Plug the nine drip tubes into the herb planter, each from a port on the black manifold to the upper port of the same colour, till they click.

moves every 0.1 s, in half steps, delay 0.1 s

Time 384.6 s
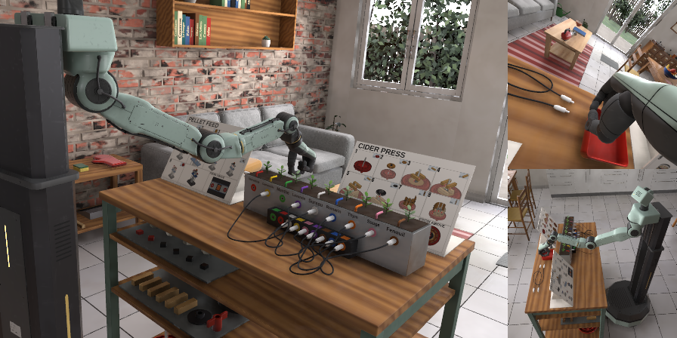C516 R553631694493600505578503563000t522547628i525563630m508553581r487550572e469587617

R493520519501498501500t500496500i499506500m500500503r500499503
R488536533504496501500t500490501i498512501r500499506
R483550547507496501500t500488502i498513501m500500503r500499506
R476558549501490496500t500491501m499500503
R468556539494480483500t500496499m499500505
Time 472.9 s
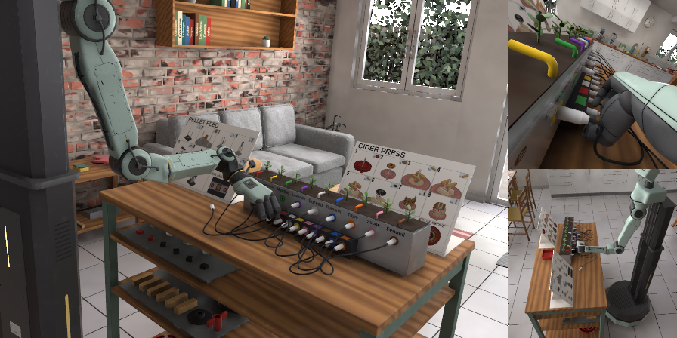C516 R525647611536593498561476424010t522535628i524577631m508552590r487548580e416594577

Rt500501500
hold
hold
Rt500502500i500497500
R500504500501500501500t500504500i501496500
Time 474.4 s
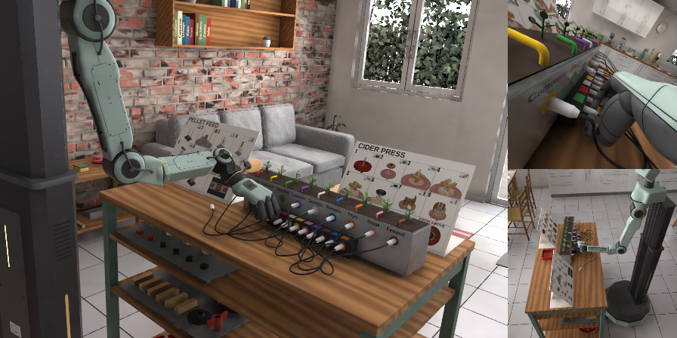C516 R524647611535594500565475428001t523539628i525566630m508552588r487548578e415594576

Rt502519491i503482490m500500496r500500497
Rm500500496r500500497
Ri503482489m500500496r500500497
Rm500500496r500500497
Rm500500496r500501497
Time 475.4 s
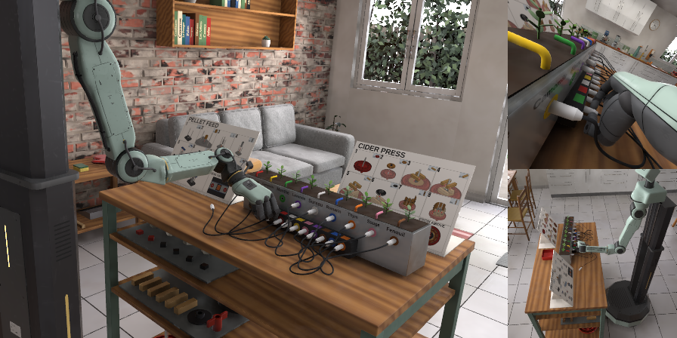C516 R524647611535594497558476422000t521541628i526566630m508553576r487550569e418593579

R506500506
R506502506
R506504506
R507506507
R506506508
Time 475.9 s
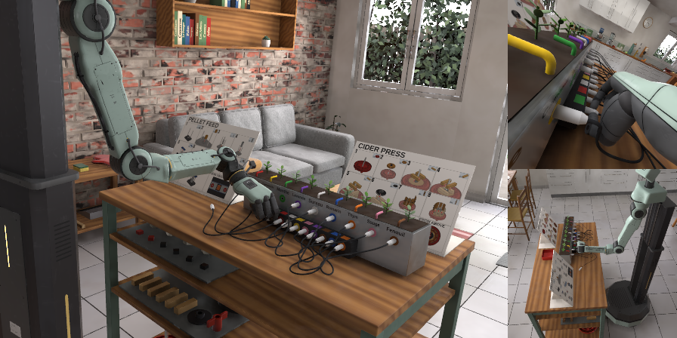C516 R524647611535594495556475421000t520541628i525566630m508554576r486552568e419592580

R504506510
R504504510
hold
R506502511
R506500511
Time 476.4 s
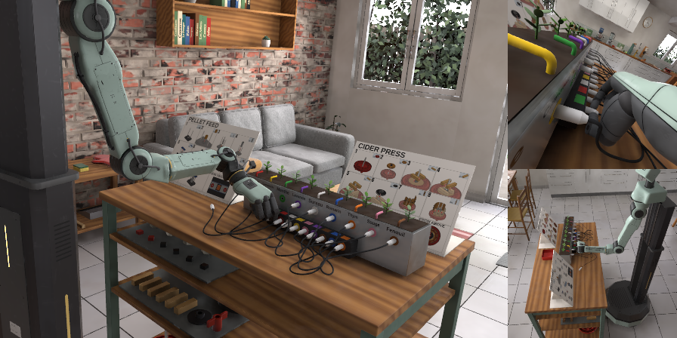C516 R524647611535594495555475420000t520542628i525566631m508554576r486552568e419592580

hold
R507500510
R510500510
hold
R509502511
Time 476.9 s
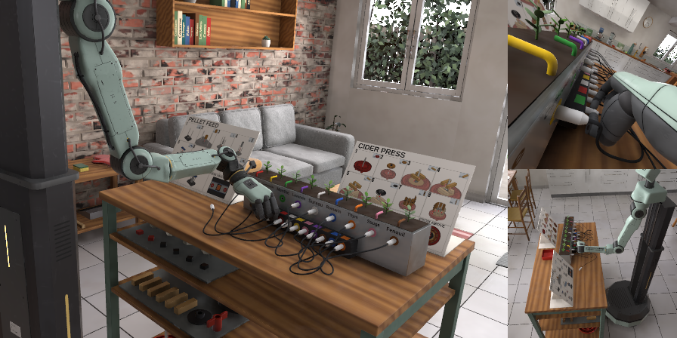C516 R524647611535594495556476421000t519542628i525566631m508554576r486552568e419592580

R504504507500494500500
R499504499500486500500
R496504496500486500500
hold
hold
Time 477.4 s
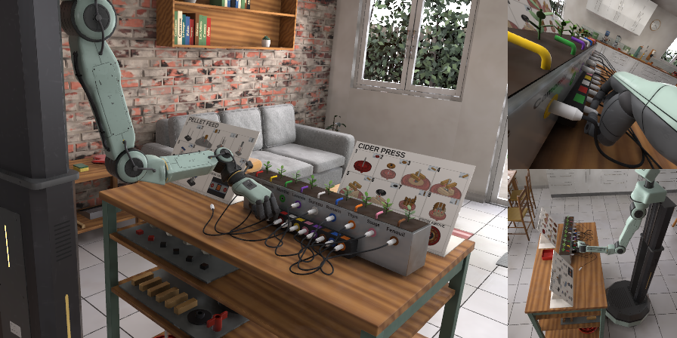C516 R524647611536593498561475425000t521541628i525566631m508554576r486552568e416594577

hold
Rt503517491i503483490m500500501
Rt502508496i501494495m500499506r501498505
Rt501497499i499507499m500501509r501497509
Rt500494501i498512500m500499511r500500508
Rt500493501i498512501m500499508r500499507
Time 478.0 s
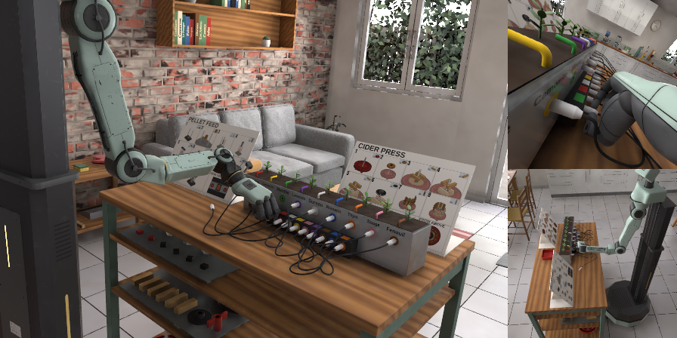C516 R524647611535594498561475425005t522538628i524572630m508554585r487549576e416594577

Ri498510501
Rt500498500i499507501
hold
R501502499t500501500
R501502499501500501500i499502501
R500492497
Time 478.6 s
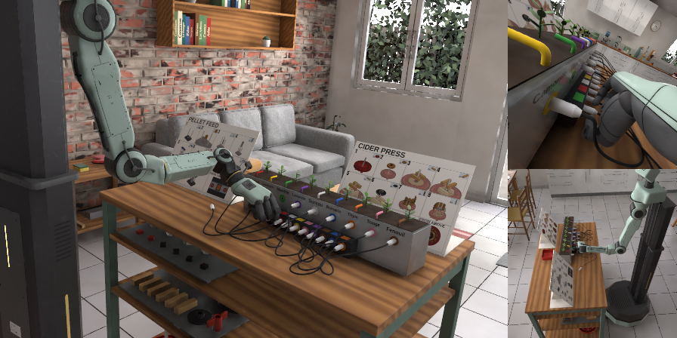C516 R524647611535594498561475425013t522534629i523580630m508552589r487548580e416594577

R494476494501500501500i499501501
R490456490503498503500i500500501
R484436482506496506500i500497500
R480420481509492508500
R476410485510484510500i500497499
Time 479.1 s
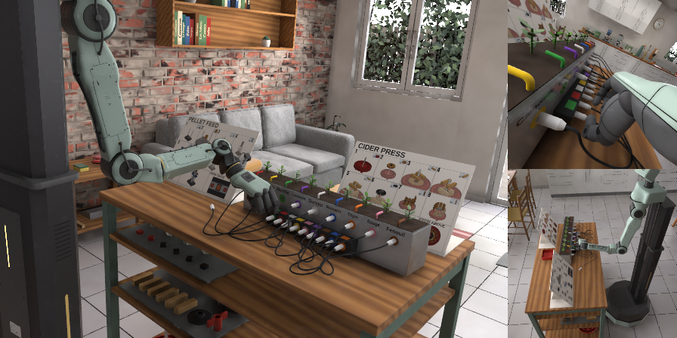C516 R521636608532595502564480426012t522535629i523580631m508552589r487548580e411595573

R461428507509472508500
R440466537506462506500
R428490558506456506500
R422496564504456507500
R422498564503458506500
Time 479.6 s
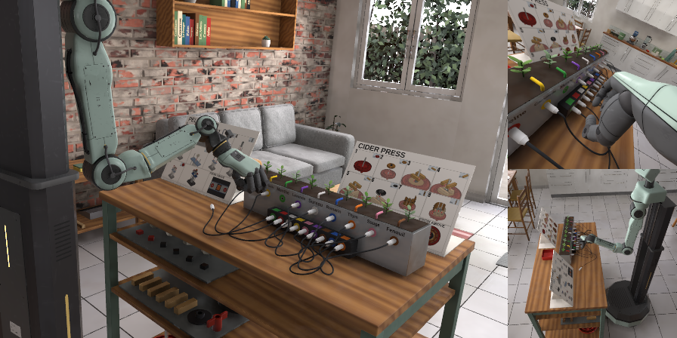C516 R505623616522596517585490449011t522535629i523578630m508552589r487548580e400596564

R422502564503458506500
R424510562502458507500
R425522564502458507500
R433538561502458507500
R445556555500458508500
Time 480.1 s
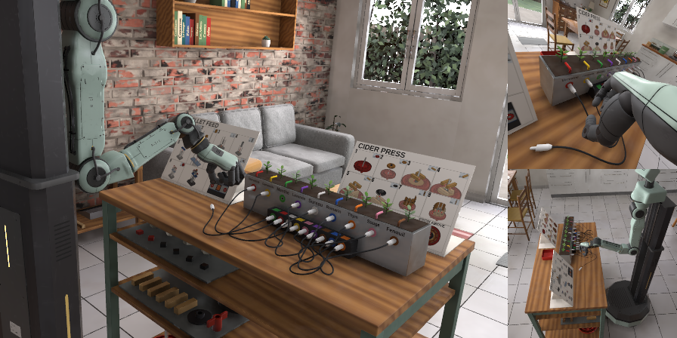C516 R483626633509597524599494486011t522535629i523578630m508552589r487548580e393596557

R458562541499462507500
R474560527500470506500
R482550516502480504500
R489534509503488503500
R494520503501494501500
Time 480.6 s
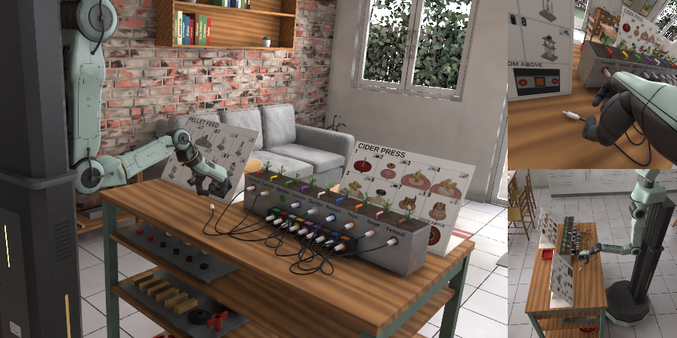C516 R474640642497597524599499514011t522535629i523578630m508552589r487548580e391596554

hold
hold
hold
R500510511
R499520521
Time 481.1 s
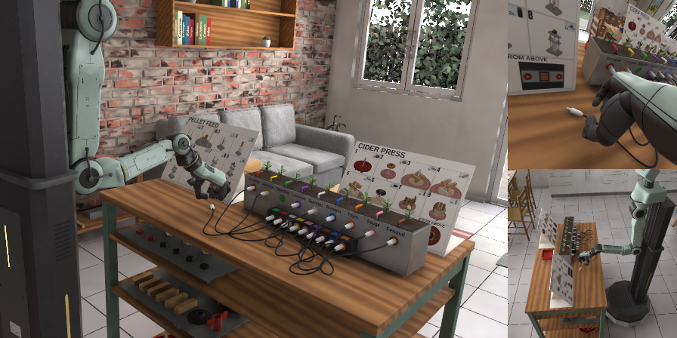C516 R474642642497597524599500515011t522535629i523578630m508552589r487548580e391596554

R499528530500502500500
R499534533
R499538524500502500500
R499536510
R500528503
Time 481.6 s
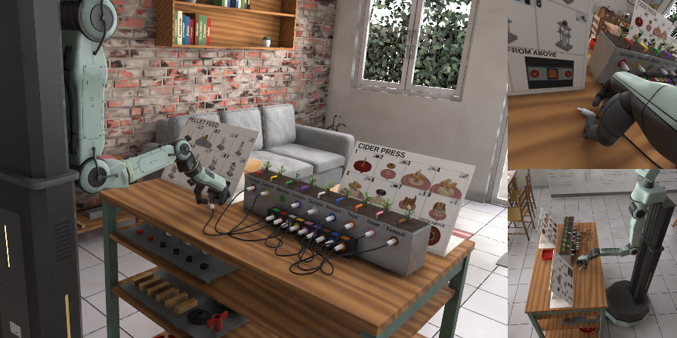C516 R473651649497597524599500514011t522535629i523578630m508552589r487548580e394596558

R500520500500500500500
R500512500
hold
hold
Rt500502500i500497500
Rt500503500i500495500
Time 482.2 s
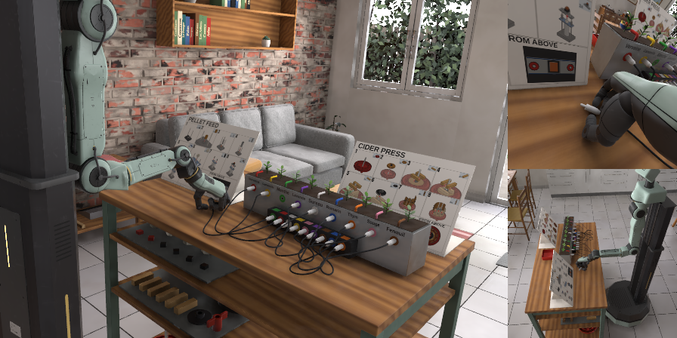C516 R473654649497597524599500514011t522535628i523577630m508552589r487548580e395596558

hold
Rt500503500i501495500
Ri501495500
Ri501495500
Rt500502501i500495501
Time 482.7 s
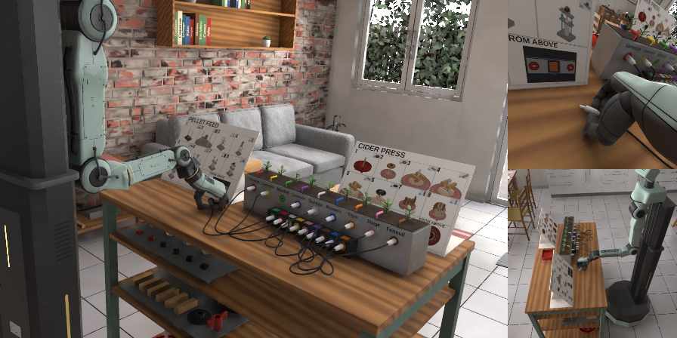C516 R473655649497597524599500514003t522539628i525570630m508552589r487548580e395596558

Rt500503501i499500500
Rt501505498i501495497m500500499r500500499
Rt501512494i502488492m500500496r500500496
Rt502517491i504483489
Rm500500496r500500496
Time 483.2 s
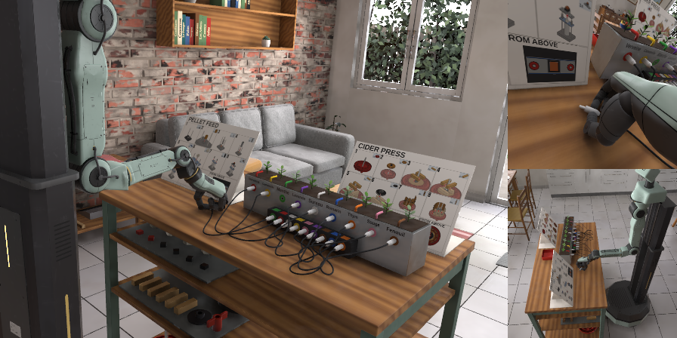C516 R473655649497597524599500514000t523542627i525567629m508552586r487548576e395596558

Rt502517492i503483491m500500496r500500497
Rt502516493i503485492m500500496r500500497
Rt501512495i502488495m500500496r500501497
Rt501511495i501489494m500500496r500501497
Rt501513494i502487493m500500496r500501497
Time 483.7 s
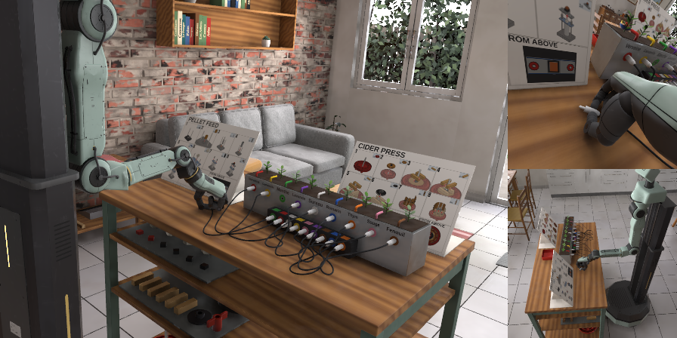C516 R473655649497597524599500514000t522542628i525567630m508553580r487549571e395596558

R500494500t502516492i503484491m500500497r500501497
R500476500t503518491i504483490m500501498
R507454496500504500500t502514493i503486492m500501498r500501498
R515436487500510503500t502510495i502490495m500501498r500501498
R524422481502518504500t501508496i502492496r500501498
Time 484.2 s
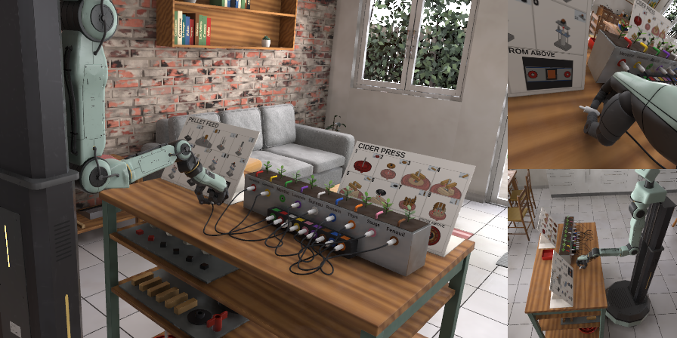C516 R475645648497597524599501510000t522541628i525567630m508554575r487551568e395596558

R529414475500524503500t501510495i502490494
R532410472499526504500t502513494i502488493r500501500
R533410468497528506500t502515493i502486492m500500501
R537412464496528504500t502516491i502485490
R543418458497530506500t503518490i501483489
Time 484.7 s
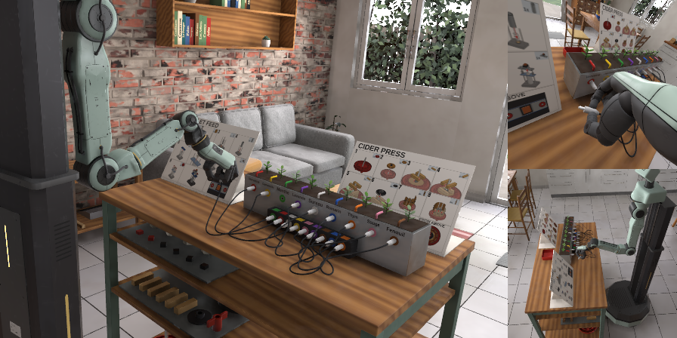C516 R484621640500597525599504485000t522542628i527566630m508554576r487552567e401596566

R554430452499532507500
R565442449500534506500
R574460446502534507500
R581478444502536507500
R584500447500538506500
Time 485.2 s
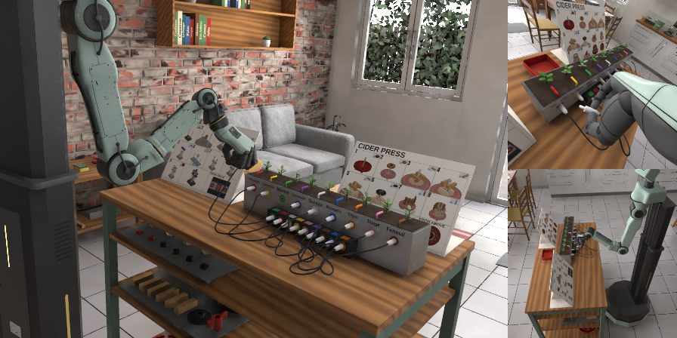C516 R502607626501596527589511455000t522542628i525566630m508554576r487552567e415594575

R584524453500538506500
R580544460502538504500
R573560467503536503500
R557570475501530501500
R543570483501522501500
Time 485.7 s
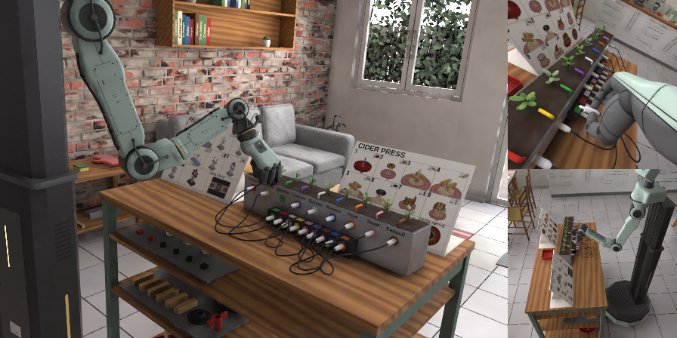C516 R523620616505596528569517429000t522542628i525566630m508554576r487552567e426591579

R530562492501514499500
R516548501
R507534504499502499500
R504520504
R504508504t503516492i503485491
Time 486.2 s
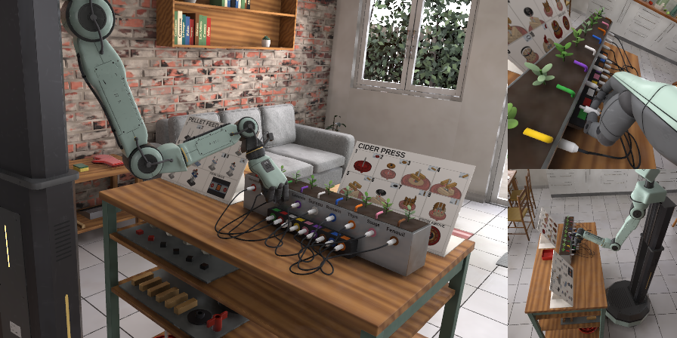C516 R528632616507596528564517425000t522542628i525566630m508554576r487552567e428590579

Rt502512494i502489493m500501499
Rt502508496i501493496r500500499
Rm500500499
Rt502507497r499500500
Rm500499501r500500501
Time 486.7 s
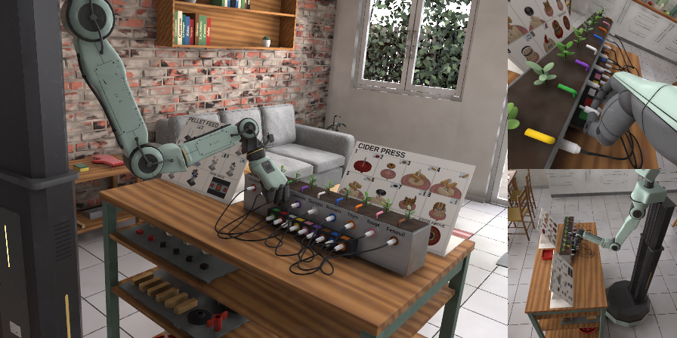C516 R528632616507596528564517425000t523541628i525567630m508554575r486552566e428590579

hold
R501502501497502503500
R504504504493502507500
R507502507492502509500
R510500510
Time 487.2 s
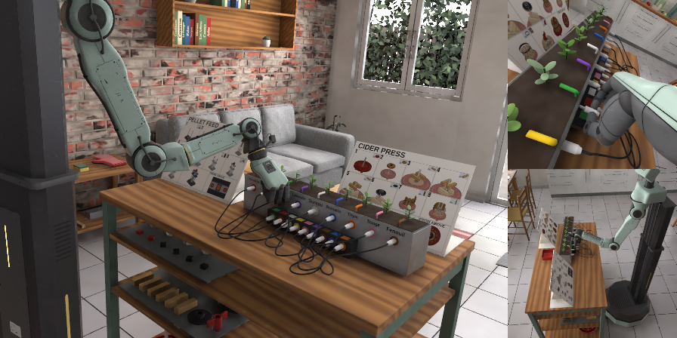C516 R529633617503597524562517423000t523541628i525567630m508554576r487552567e431589582

R507500507
R504498504
Rt502510496i502491495
Rt502512495i502489494
Rt502514493i503487492
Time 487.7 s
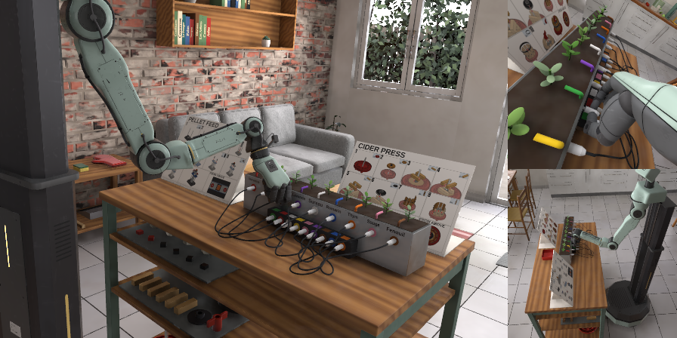C516 R530633618503597523562517423000t522541628i525567630m508554576r487552567e433588583

R506500506500504500500t502516492i503485491
R510498513500512500500t503518490i503483489
R513496518500516500500
R515496517500514500500t505519490i503481489
R514496514500510500500
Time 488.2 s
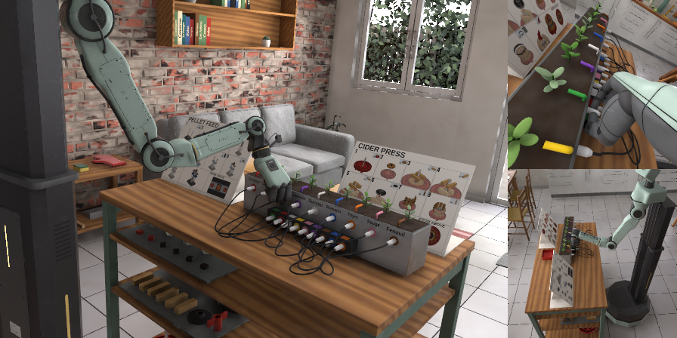C516 R531633619505597523554517417000t520542628i525567631m508554576r487552567e436586585

R514498514
R514498514
hold
R506500506501494499500
R500500497500488500500
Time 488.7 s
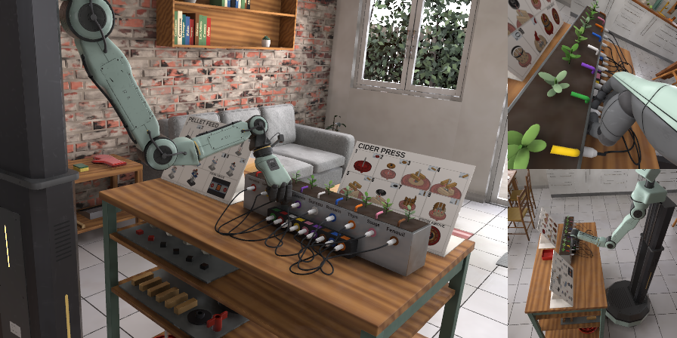C516 R531633620505597523553517417000t520542628i525567631m508554576r487552567e436586586

R497500494500488500500
hold
R497500497500498500500
Rt505518491i504483490
Rt504515493i503486492
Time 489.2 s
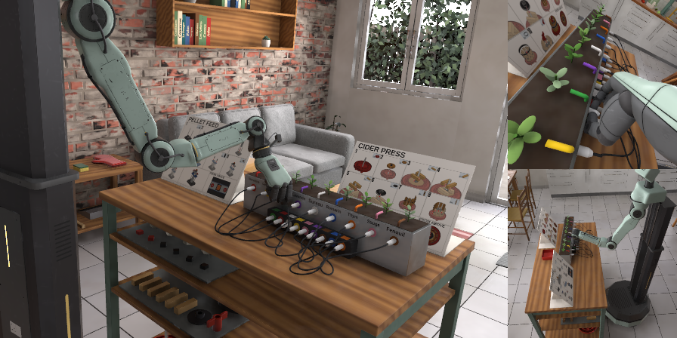C516 R531633619504597523558517420000t522542628i525566631m508554576r487552567e435587584

Rt502508496i502493496
Rt499500500i500499500
Rt500499500i500501500
hold
Rt500500499i500501499
Rt500499499
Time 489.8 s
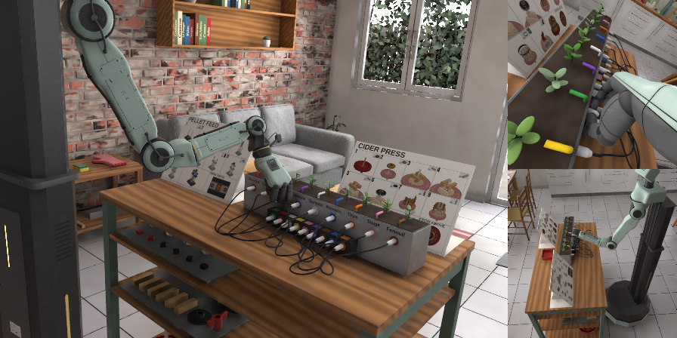C516 R531632619504597523558517420002t522540629i525568631m508554576r487552567e435587584

Rt500495500i499505500m500500501r500500501
Rt500491501i498511500m500499506r500498505
Rm500498509r500499506
Rt500498500i499505499m500498509r500499506
Rt500502500m500500507r500499506
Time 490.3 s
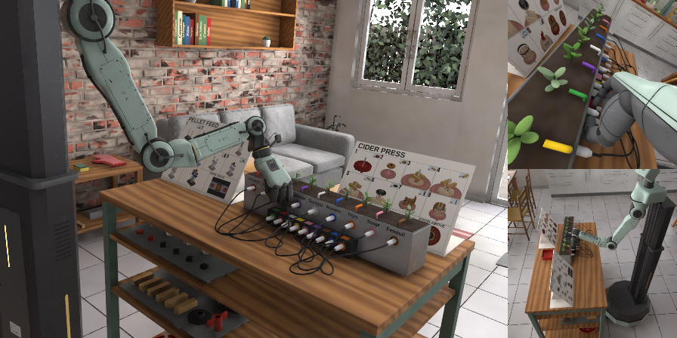C516 R531633619504597523558517420015t522531629i523579631m508552585r487551573e435587584

Rt500503500i500499500r500498505
Rm500501503r500498504
hold
R499490499
R497472494r500500501
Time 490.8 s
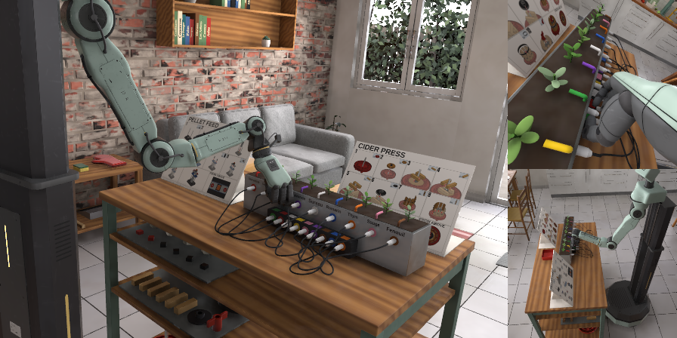C516 R531632619504597523558517420012t522534629i523578631m508552589r487548579e435587584

R495456479499496501500
R493444461499488504500
R492440439497478506500
R494442420496470507500
R495446412496466507500
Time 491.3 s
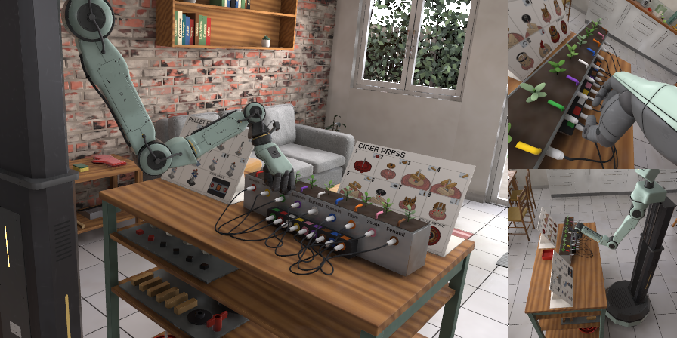C516 R529617606497598521569517430012t522534629i523578631m508552589r487548580e434588579

R495446412495464509500
R495448415493464507500
R497452422493468507500
R497460434494474506500
R498468451494480503500
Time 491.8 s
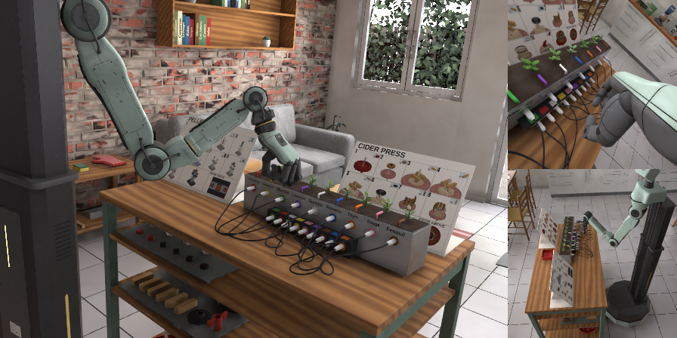C516 R528603583486598514587519454012t522534629i523578631m508552589r487548580e437588570

R498482470496488502500
R500494489499494501500
hold
hold
hold
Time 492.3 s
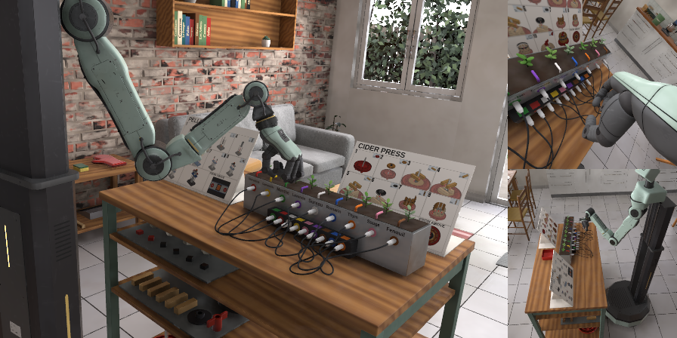C516 R527601579484598511589519459012t522534629i523578631m508552589r487548580e438588569

hold
hold
hold
hold
hold
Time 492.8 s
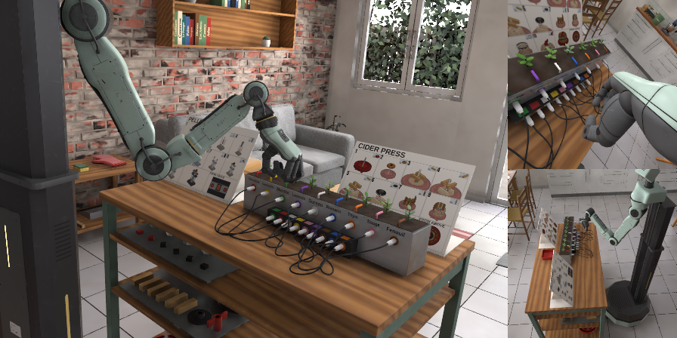C516 R527601579484598511589519459012t522534629i523578631m508552589r487548580e438588569

hold
hold
hold
hold
hold
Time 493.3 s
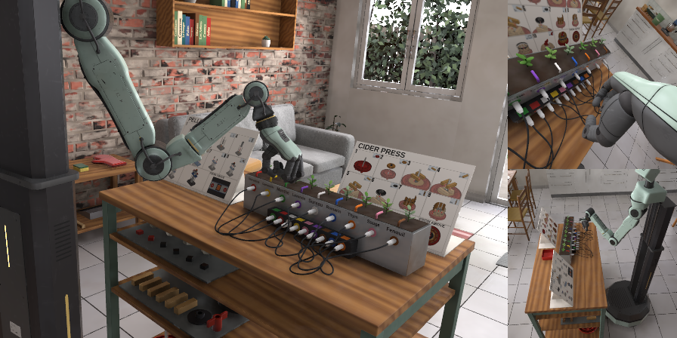C516 R527601579484598511589519459012t522534629i523578631m508552589r487548580e438588569

done
